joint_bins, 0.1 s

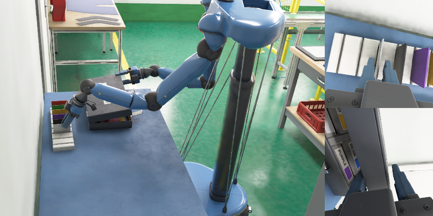R joints 0 -11 112 41 -31 -132, 573 -142 101, 92 34 -21, 20 7 98, 52. L joints 11 34 74 -6 -79 12, 719 362 74, 45 20 -87, 39 -92 0, 20. Torso joints 621. Base. Camera 138 1868 1102, 7 -86 -50, -99 -12 8

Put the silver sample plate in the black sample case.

128 128 128 128 128 128 140 128 130 121 128 133 128 55 128 128 128 128
